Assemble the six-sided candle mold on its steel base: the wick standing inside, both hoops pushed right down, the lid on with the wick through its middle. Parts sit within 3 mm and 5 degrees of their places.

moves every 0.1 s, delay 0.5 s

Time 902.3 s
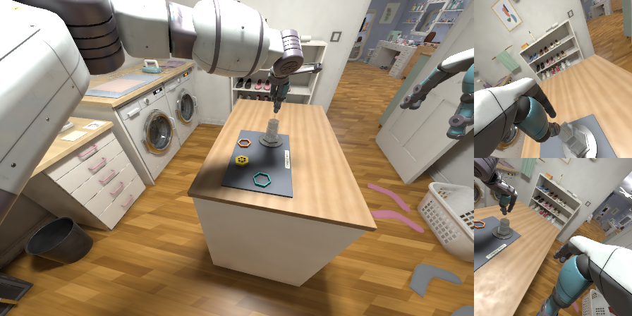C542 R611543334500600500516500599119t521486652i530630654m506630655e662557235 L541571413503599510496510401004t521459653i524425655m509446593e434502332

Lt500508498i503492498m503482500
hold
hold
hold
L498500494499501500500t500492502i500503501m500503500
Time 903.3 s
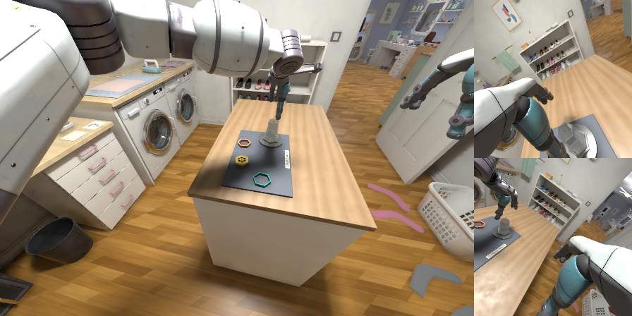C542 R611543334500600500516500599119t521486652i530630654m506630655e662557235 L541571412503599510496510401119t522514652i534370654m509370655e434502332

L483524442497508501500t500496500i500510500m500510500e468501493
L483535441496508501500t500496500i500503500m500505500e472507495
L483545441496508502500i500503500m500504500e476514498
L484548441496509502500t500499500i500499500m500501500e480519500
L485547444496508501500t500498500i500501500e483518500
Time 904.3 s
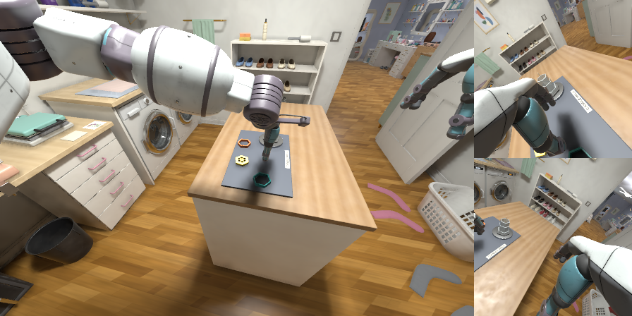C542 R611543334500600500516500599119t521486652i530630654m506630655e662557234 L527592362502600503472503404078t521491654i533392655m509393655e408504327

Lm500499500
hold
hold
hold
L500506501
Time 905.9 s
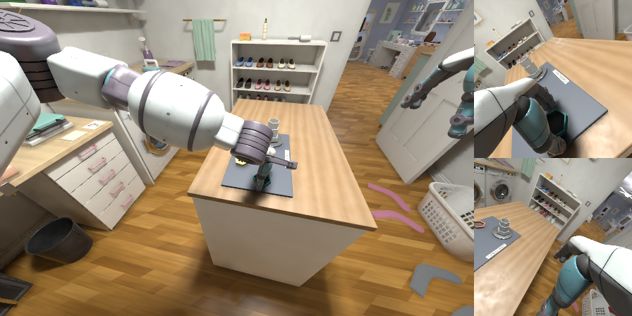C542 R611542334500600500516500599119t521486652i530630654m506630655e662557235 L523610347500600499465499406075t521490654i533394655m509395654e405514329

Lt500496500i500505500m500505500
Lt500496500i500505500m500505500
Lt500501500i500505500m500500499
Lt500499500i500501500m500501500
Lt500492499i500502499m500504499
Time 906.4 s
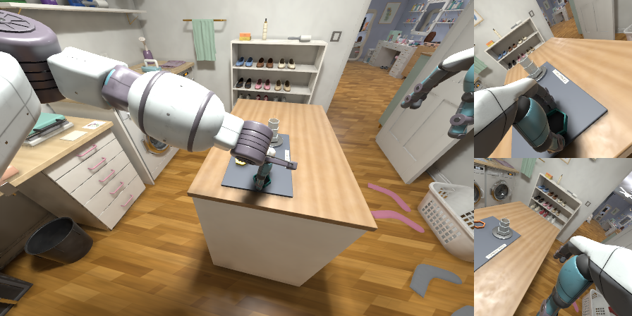C542 R611542334500600500516500599119t521486652i530630654m506630655e662557235 L523610347500600499465499406062t521485654i533401655m509403655e405514329

Lt501484498i500505499m500507499
Lt501480497i500508499m500509498
L500499500t501482498
L500495500t501481498i499510499m499511498
L500487502e499489497
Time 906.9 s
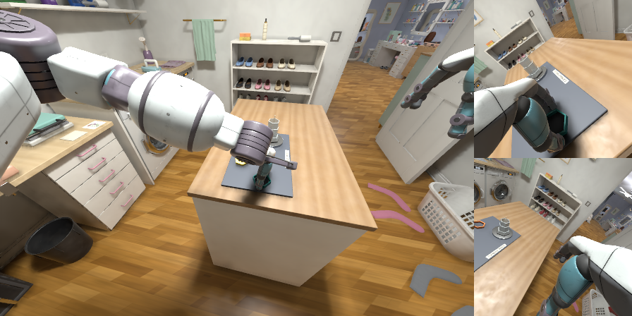C542 R611542334500600500516500599119t521486652i530630654m506630655e662557235 L523610347500600499465499406058t521484654i533406655m509406654e405514329

L503475511500498500500e501482496
L506464522500495500500e506479496
L511456536500492500500e511477497
L515451549501489500500e518477499
L517450557500488500500e525477500
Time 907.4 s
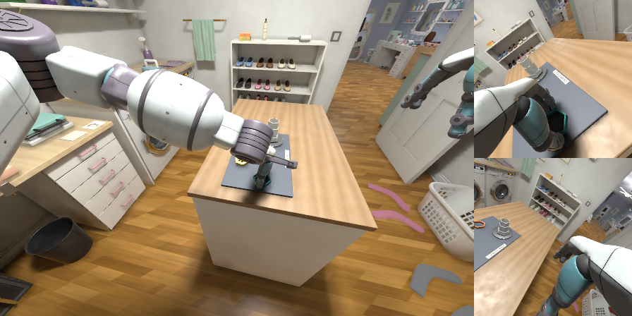C542 R611542334500600500516500599119t521486652i530630654m506630655e662557235 L523609347500600499465499406054t522482653i534406655m509407655e404514328

L517451560500487500500e530479501
L518456561501487500500e533485503
L518464560501487500500e537491505
L518476560501487500500e541498507
L517488560502487501500e544505508
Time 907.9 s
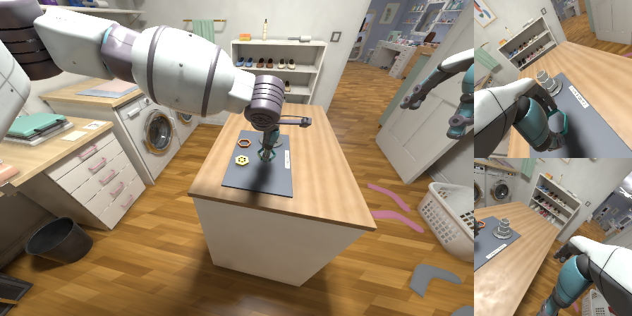C542 R611543334501600500516500599119t521486652i530630654m506630655e662557235 L528588365501600499478499402054t522482654i533407655m509407655e409503327

L515500553502489501500e541510508
L512508543502491500500e535514508
L508518528502494500500e523515506
L503526515502496500500e512515505
L501526505e505512504
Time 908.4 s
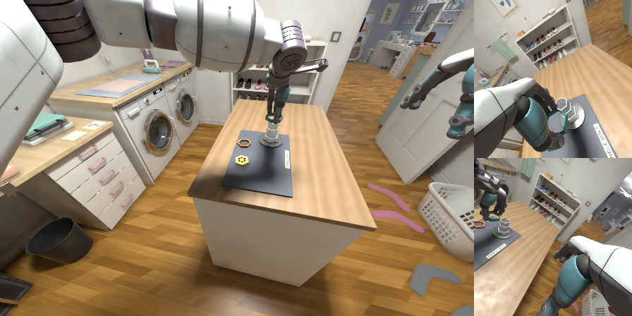C542 R611543334501600500516500599119t521486652i530630654m506630655e662557235 L537569396501600498501498400054t522482654i533407655m509407655e427497329

L499519502e501509503
L500512499e500504501
Le499501500
L500500500
hold
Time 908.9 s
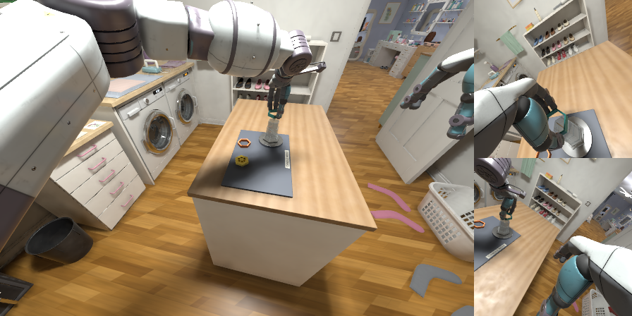C542 R611543334500600500516500599119t521486652i530630654m506630655e662557235 L541577412500600499514499401054t522482654i533407655m509407655e442504333

hold
hold
L500502500499501500500t502471495i499513498m500514496
L501504501t502465492i499516497m500517495
L500510501t502463491i499518496m500519494
L500516500m499519494
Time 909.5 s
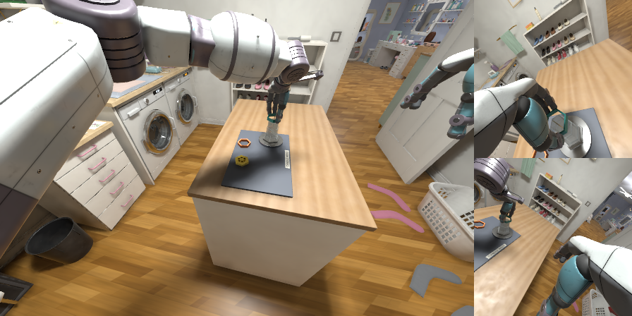C542 R611543334500600500516500599119t521486652i530630654m506630655e662557235 L541580413500600500514500401054t522482654i533407655m509407655e443506333

L500520500
L500519500
L500515500e503503501
L500512500e502503501
L500511500e501504501
L500514500
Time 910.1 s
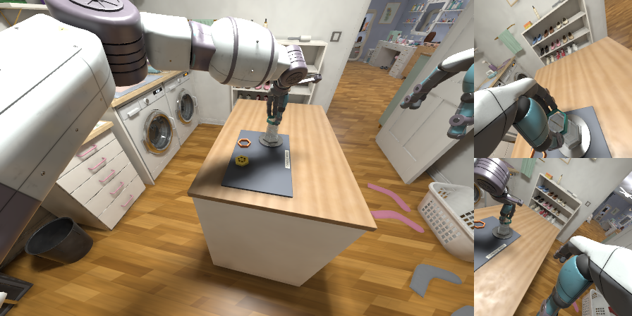C542 R611543334500600500516500599119t521486652i530630654m506630655e662557235 L541584413500600499513499401053t521481653i534407655m510407655e443508334

L500520500
L500524500
L500527500
L500528500
L500528500
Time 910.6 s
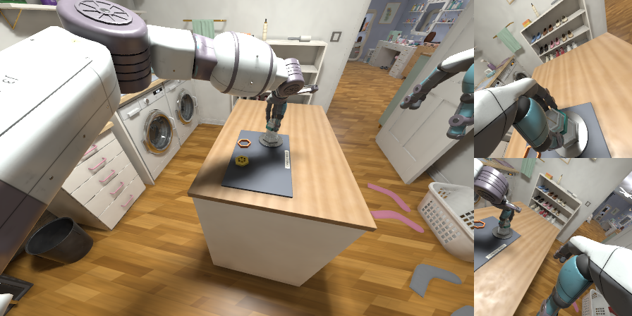C542 R611543334500600500516500599119t521486652i530630654m506630655e662557235 L541592413500600499513499401053t521481653i534407655m509407655e443511335

L500527500
L500523500
L500518500
Le503501500
hold
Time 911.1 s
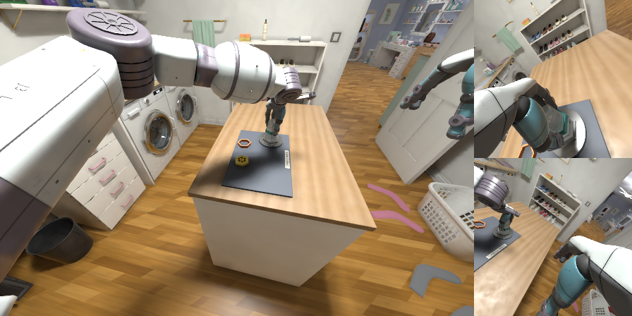C541 R611543334500600500516500599119t521486652i530630654m506630655e662557235 L542598413501600500513500401053t521482653i534408654m509408654e444515336

hold
L500513500
hold
L500510500
L500506500
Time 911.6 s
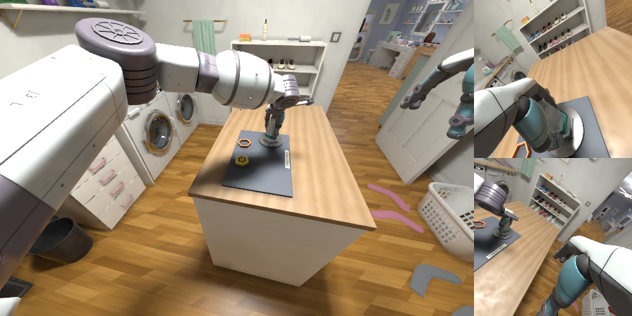C541 R611542334500600500516500599119t521486652i530630654m506630655e662557235 L542602413501600500513500401053t521482653i534408654m509408654e445517337

L500503500
L500500500t503472495i499513498m499514497
Lt501490499i500504499m500505499
L500500499t500501500i500499500m500500499
Lm500499500
L500500500
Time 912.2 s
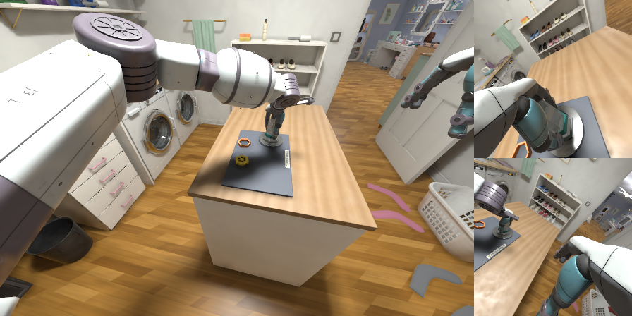C542 R611542334500600500516500599119t521486652i530630654m506630655e662557235 L542601413501600499513499401053t521482653i534408654m509408654e445516336

Lt499500500i500499500m500499500
Lt500502500i500497500m500498500
Lt500505500i500493500m500493500
Lt500505500i500492500m500492500
Lt501502500i500495500
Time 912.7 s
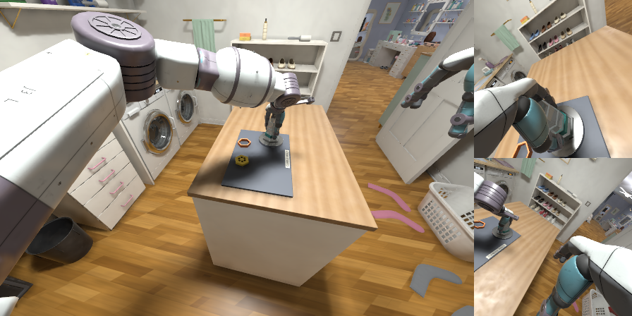C542 R611542334500600500516500599119t521486652i530630654m506630655e662557235 L541601413500600499513499401057t521484653i534406654m509406654e444516336

Lt501499500
hold
L500499500
L500495500
L500488500
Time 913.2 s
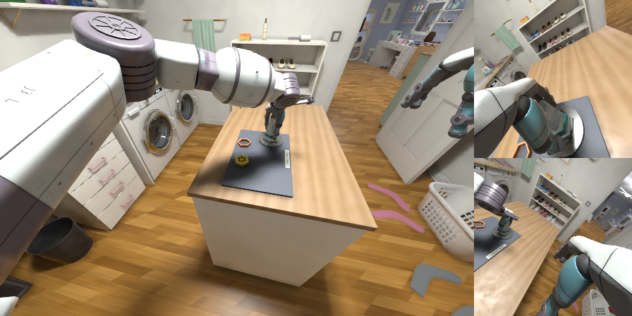C542 R611542334500600500516500599119t521486652i530630654m506630655e662557235 L541601413500600499513499401070t521489653i534398654m509398654e444516336

L499476500
L498465499t500501500i500498500m500499500e495482496
L490460497500501500500e487476494
L480461495500503500500e476476493
L463474492500505500500e458482492
L451485490500507500500
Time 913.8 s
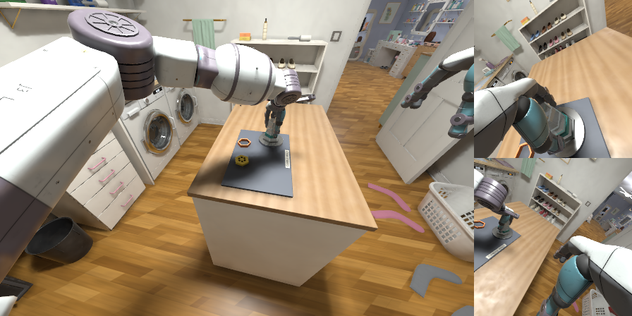C542 R611542334500600500516500599119t521486652i530630654m506630655e662557235 L541598413500600499513499401069t521487653i534398654m509397654e444515335

L444500489499508500500
L446513489499507500500e442506489
L457527491499506500500e455510491
L471537493499504500500e471516496
L485543497499502500500e486520501
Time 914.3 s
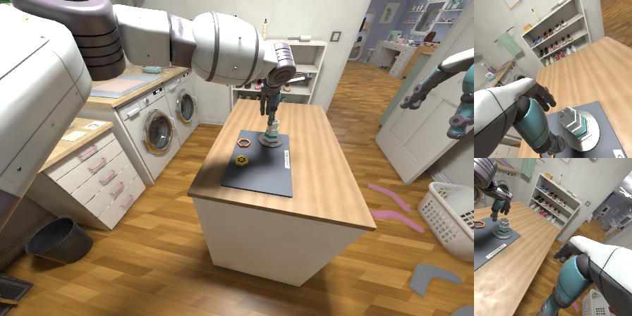C542 R611543334500600500516500599119t521486652i530630654m506630655e662557235 L530581410500600500508500400071t521488653i534396654m509396654e433505333

L495543499e496521504
L500532500e501515504
L500520500e502510503
L500508500e501503501
L500504499
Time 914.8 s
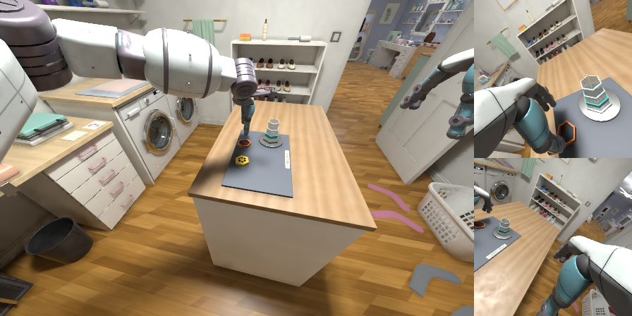C542 R611543334500600500516500599119t521486652i530630654m506630655e662557235 L509592406500600500497500400071t521488653i534396654m509396654e407508328

hold
L500501500
hold
hold
L500505500501500500500
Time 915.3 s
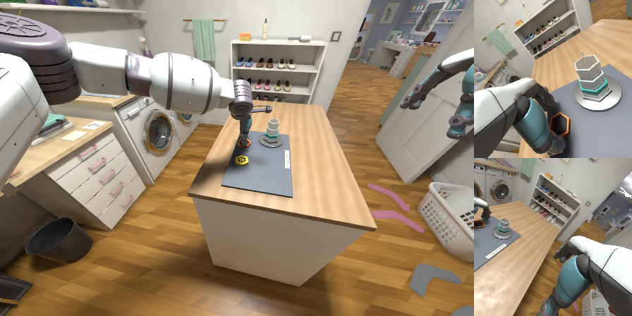C542 R611543334500600500516500599119t521486652i530630654m506630655e662557235 L508604405500600499497499400071t521488653i534396654m509396654e407515330

L500510500
L500514500
L501512501
L500509500
L500505500t500498500i500502500m500502500
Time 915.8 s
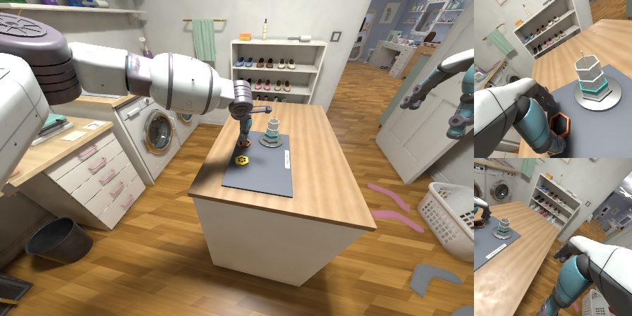C542 R611543334500600500516500599119t521486652i530630654m506630655e662557235 L508605406500600500497500400071t521488653i534396654m509396654e407515330

L500502500t500494500i500505500m500505500
Li500505500
Li500505500m500505500
Lt500496500i500505500m500505500
Li500505500m500505500
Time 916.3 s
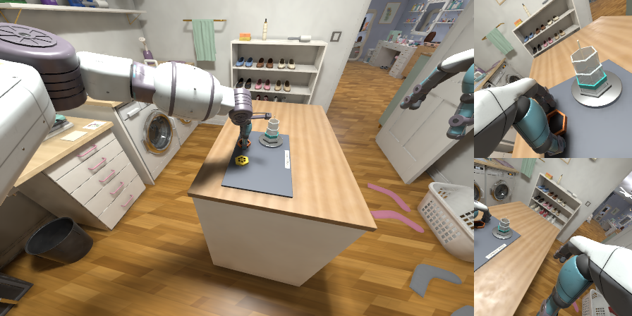C542 R611543334500600500516500599119t521486652i530630654m506630655e662557234 L508610406500600500497500400071t521488653i534396654m509396654e407519331

Lt500496500i500505500m500505500
Lt500496500i500505500m500505500
Lt500501500i499500500m499500500
Lt500494499i499502500m499502499
Lt501486498i499505499m500505498
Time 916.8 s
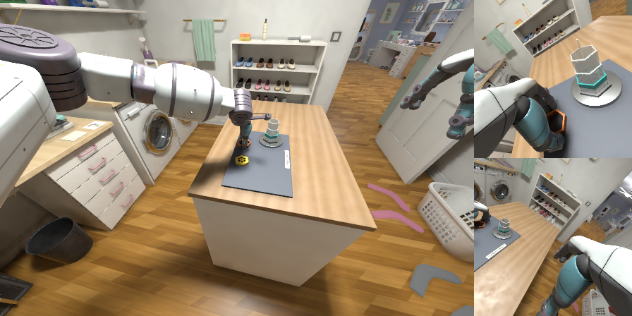C542 R611543334500600500516500599119t521486652i530630654m506630655e662557235 L508611406500600500497500400057t522481653i534404654m509404654e407519331

Lt501481497i499508499m500508498
L500499500t501483498
L500494500t501482497i499510498m500509498
L500487500e500490498
L500475500e498484496
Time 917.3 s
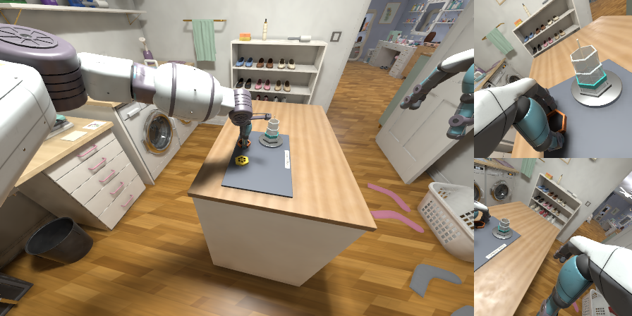C542 R611543334500600500516500599119t521486652i530630654m506630655e662557235 L508611406500600500497500400053t521480653i533406655m509407654e407519331

L501464500i500509499e497482495
L505454501e501478495
L511451502499499500500e508475496
L525450505499496500500e525476501
L540452508500494500500e540479505
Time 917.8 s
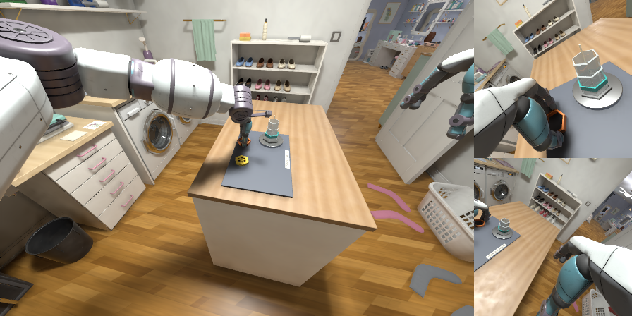C542 R611543334500600500516500599119t521486652i530630654m506630655e662557234 L508607406500600500497500400050t522478653i533407654m509407654e407517330

L553461511500493501500e556484508
L558470512500492501500e564489508
L552485510500493501500e558496506
L540496508501494500500e546501504
L523509506e528505503
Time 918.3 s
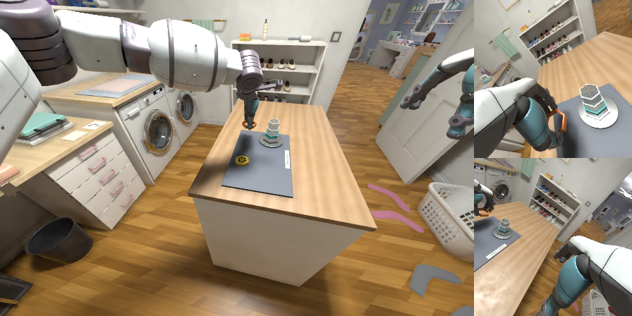C542 R611543334501600500516500599119t521486652i530630654m506630655e663557235 L515583407501600500501500400051t522478653i534407655m509407654e411506329

L510519503
L502520501
L500517500
L500510500
hold
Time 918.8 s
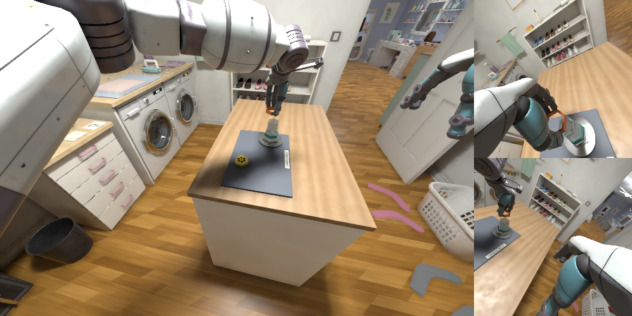C542 R611543334500600500516500599119t521486652i530630654m506630655e662557235 L540573412500600499513499401050t522478653i534407655m510407654e439501332

L500500500500499500500
hold
hold
L500502500t501479496i499511498m499511497
L500504500t502468493i498517497m499516496
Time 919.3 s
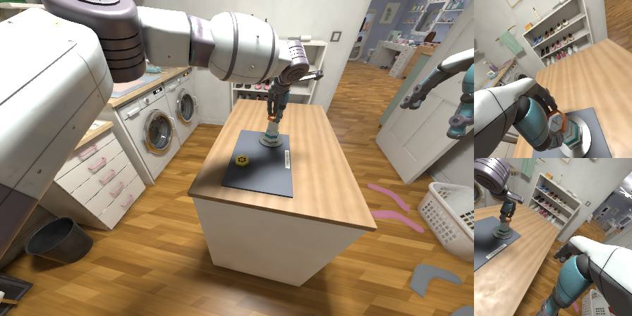C542 R611543334500600500516500599119t521486652i530630654m506630655e662557235 L542581412500600500513500401050t522478653i534407655m510407654e443506333

L500507500t502467492m499517496
L500509500t503465491i498518496m499517495
L500513500
L500515500e500505501
L499519500e501507502
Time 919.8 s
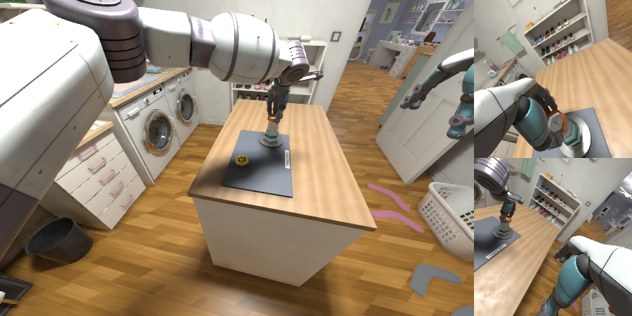C542 R611543334500600500516500599119t521486652i530630654m506630655e662557235 L542581412500600500514500401050t521478653i534407654m509407654e443506333

L500522500e502508502
L500524501e500510502
L500523501e500510502
L500518500e502508502
L500514500e502505501
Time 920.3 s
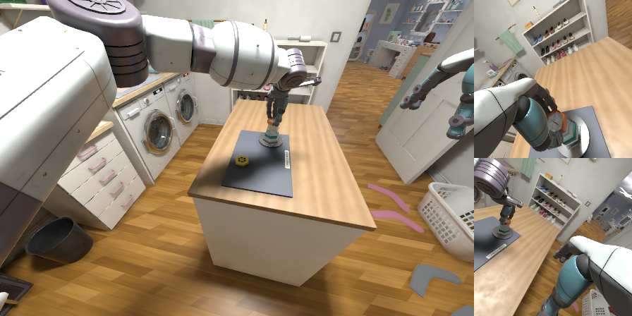C542 R611543334500600500516500599119t521486652i530630654m506630655e662557235 L542585413501600500514500401049t521478653i534408654m509408654e443508335

hold
hold
hold
L500510500
L500506500
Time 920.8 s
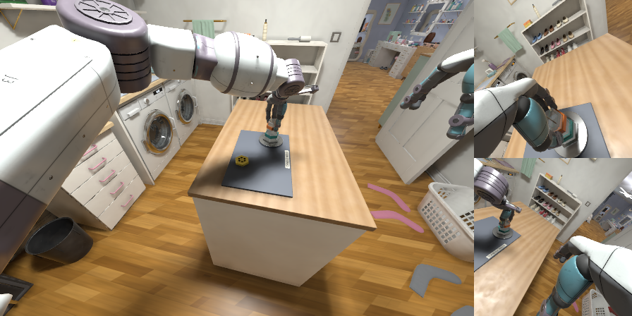C541 R611543334500600500516500599119t521486652i530630654m506630655e662557235 L542591413501600500514500401049t521478653i534408654m509408654e444511335

L500503500
L500500500t502473495i499513498m500513497
Lt501491499i500504499m500504499
L500500500t500500499i500499500m499500500
Lt500500499m500499500
Lt500501500i500499500
Lm500499500
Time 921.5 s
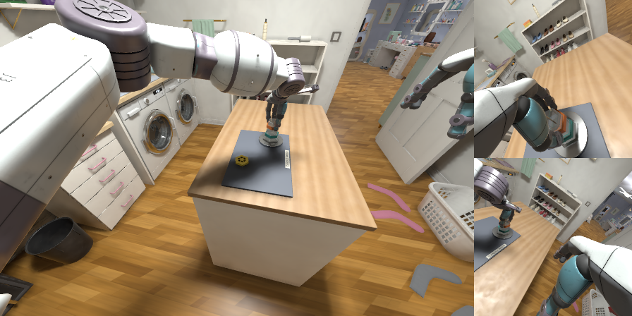C542 R611542334500600500516500599119t521486652i530630654m506630655e662557235 L542591413501600500514500401049t521478653i534408654m509408654e444510335

Lt500502500i500497500m500497500
Lt500505500i500494500m500493500
Li500494500
Lt500502500
hold
hold
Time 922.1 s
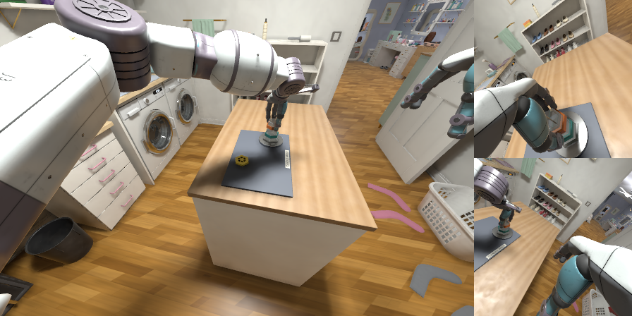C542 R611542334500600500516500599119t521486652i530630654m506630655e662557235 L542591413500600500514500401055t521481653i534406654m509406654e444510335

L500499500
L500494500
L500487500
L500474499500501500500e497486496
L498464498t500501500i500499500m500499500e495482495
L491464491500504500500t500502500i500497500m500497500e484480494
L482473482500508500500e469482493
